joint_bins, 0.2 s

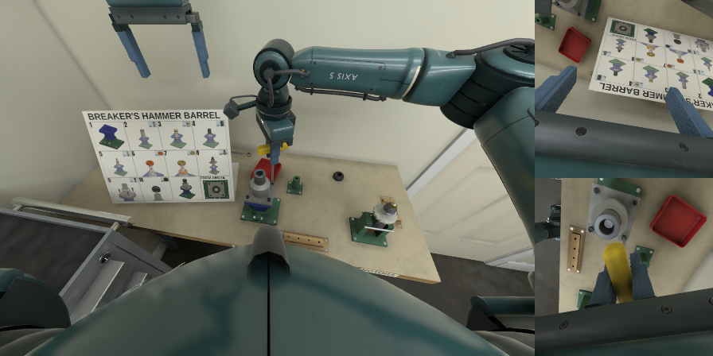R joints 98 16 -93 92 -83 89 -34, 448 -11 225, 1 0 -100, 95 32 1, 17. L joints 130 30 -113 77 -57 97 -138, 499 184 407, 0 0 -100, 0 100 0, 110. Torso joints 401. Base. Head 0 50. Camera 106 0 545, 64 0 -77, 0 -100 0

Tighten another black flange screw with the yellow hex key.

130 128 125 128 130 125 210 1 128 128 128 128 128 128 128 255 128 128 128 128 128 128
